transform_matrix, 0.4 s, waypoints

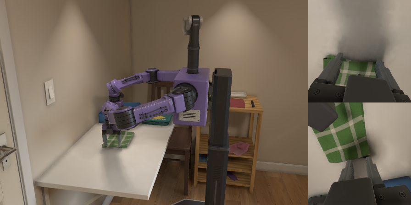R 522 -43 887, 0 0 -100, 100 0 0, 30. L 477 139 810, -1 0 -100, 99 10 -1, 74. Base. Camera -71 1509 1526, 21 -93 -31, -98 -22 0
right matrix: -0.005 1.000 0.003 0.522 1.000 0.005 0.000 -0.043 0.000 0.003 -1.000 0.887; gripper: 0.030
left matrix: -0.102 0.995 -0.011 0.477 0.995 0.102 -0.004 0.139 -0.003 -0.011 -1.000 0.810; gripper: 0.074
base: 0.000 0.000 0.000

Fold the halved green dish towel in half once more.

left matrix: -0.064 0.998 -0.011 0.479 0.998 0.064 -0.001 0.140 0.000 -0.011 -1.000 0.791
